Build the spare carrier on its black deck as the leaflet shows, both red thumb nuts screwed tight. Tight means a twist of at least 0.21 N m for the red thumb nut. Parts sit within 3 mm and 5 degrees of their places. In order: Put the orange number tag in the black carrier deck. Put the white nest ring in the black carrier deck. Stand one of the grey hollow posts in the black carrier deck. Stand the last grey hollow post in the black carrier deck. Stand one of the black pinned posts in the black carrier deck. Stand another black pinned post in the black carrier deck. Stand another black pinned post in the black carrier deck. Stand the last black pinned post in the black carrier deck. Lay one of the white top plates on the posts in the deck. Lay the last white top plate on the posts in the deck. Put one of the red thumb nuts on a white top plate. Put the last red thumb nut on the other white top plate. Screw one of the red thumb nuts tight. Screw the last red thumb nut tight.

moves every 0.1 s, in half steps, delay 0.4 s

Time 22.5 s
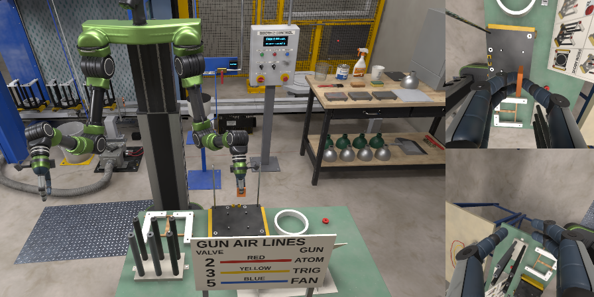C535 R320696469496594466459529586038t500472645i512527646m488527646e328703571 L510731511507600500501500400002t500510645i512490647m488490646e463713596

L483602585
L482608589
L482612589499498498500
L483612588t500486494i500514494m500513494
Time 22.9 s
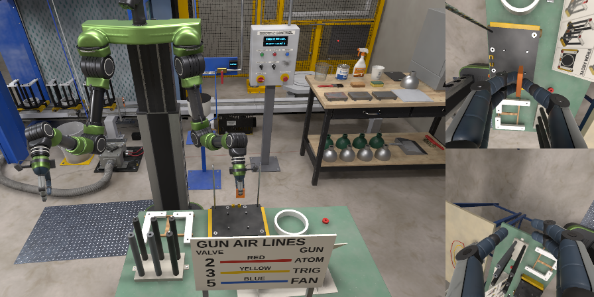C535 R321696469496594466459529586038t500472645i512527646m488527646e328703571 L509740518507600500501500400002t500510645i512490647m488490646e459715605

L483610585
L485602581
L487584564500498500500
L489564546
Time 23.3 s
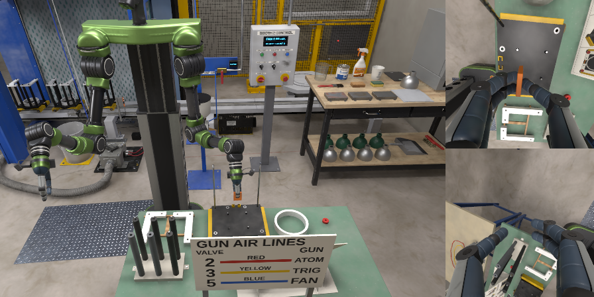C535 R320696469496594466459529586038t500472645i512527646m488527646e328703571 L506758532507600500502500400002t500510645i512490647m488490646e449717620

L492538525
L495520512
hold
L498502504
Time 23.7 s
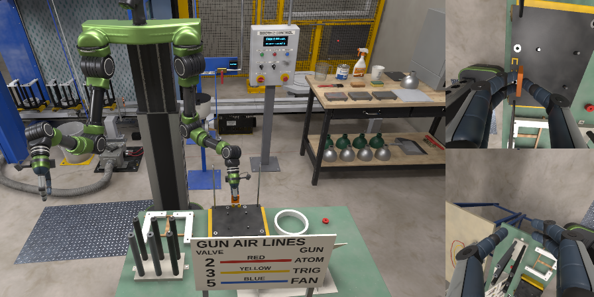C535 R320696469496594466459529586038t500472645i512527646m488527646e328703570 L504773543507600500503500400003t500510645i512490647m488490646e442716628

hold
hold
hold
hold
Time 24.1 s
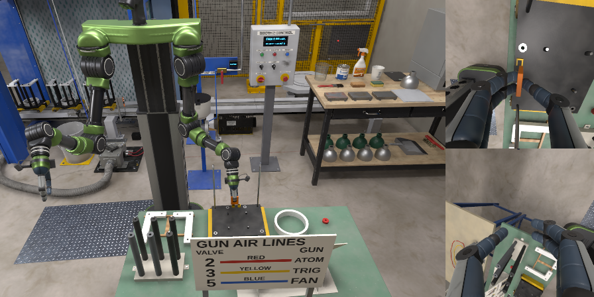C535 R321696469496594466459529586038t500472645i512527646m488527646e328703570 L504775544507600500503500400003t500510645i512490647m488490646e441716629

hold
hold
hold
L496502501
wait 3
L503502503503500500500
L508504503507500499500
L511506504507500499500
L510508502507500499500
L507514502
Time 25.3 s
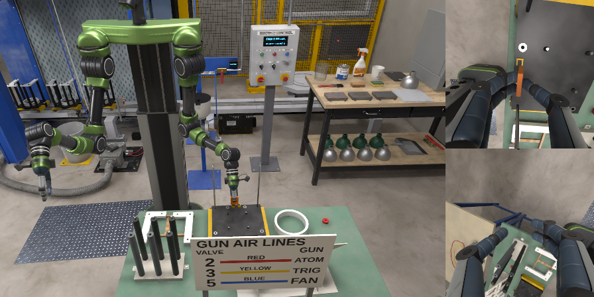C535 R320696469496594466459529586038t500472645i512527646m488527646e328703570 L504776544507600500503500400003t500510645i512490647m488490646e441716629

L501520502
L500524503
L497524503
L497518503
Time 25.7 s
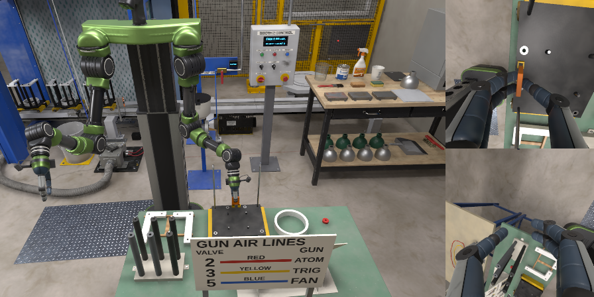C535 R321696469496594466459529586038t500472645i512527646m488527646e328703570 L506777545507600504503504400003t500510645i512490647m488490646e443717627

hold
hold
hold
Lt500489496i500510496m500510496
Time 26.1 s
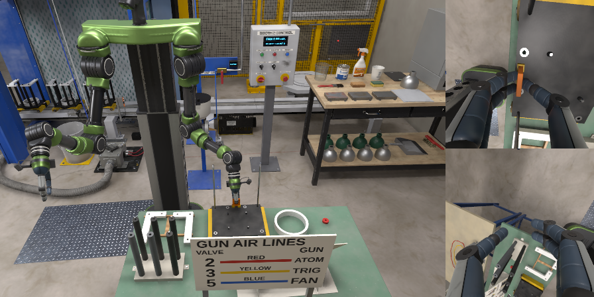C535 R320696469496594466459529586038t500472645i512527646m488527646e328703570 L506780545507600505503505400003t500510645i512490647m488490646e443717626

L498498501t500496499i500504499m500503499
Lt500501500i500499500m500499500
Lt500502500i500498500m500498500
Lt500503500i500497500m500497500
Lt500504500i500496500m500496500
L498500504t500509500i500492500m500492500
